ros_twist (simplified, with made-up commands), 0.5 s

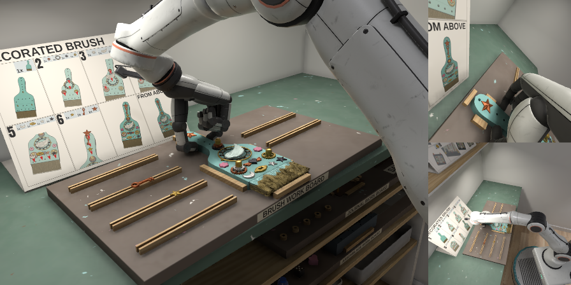R 598 -396 823, -14 1 -99, -34 -94 4, 21, tips 22 33 155, 26 87 154, 9 64 89, -14 61 79, -31 59 72. Base. Camera 183 321 1205, 44 -80 -41, -89 -46 -4

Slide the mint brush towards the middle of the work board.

twist: {linear: {x: -0.004, y: -0.024, z: 0.000}, angular: {x: -0.01, y: 0.00, z: -0.03}}
gripper: {position: 0.006}
thumb: {thumb_x: 0.000, thumb_y: 0.000, thumb_z: 0.000}
index: {index_x: 0.000, index_y: 0.000, index_z: 0.000}
middle: {middle_x: 0.000, middle_y: 0.000, middle_z: 0.000}
ring: {ring_x: 0.000, ring_y: 0.000, ring_z: 0.000}
little: {little_x: 0.000, little_y: 0.000, little_z: 0.000}
cmd_vel: {linear: {x: 0.000, y: 0.000}, angular: {z: 0.002}}
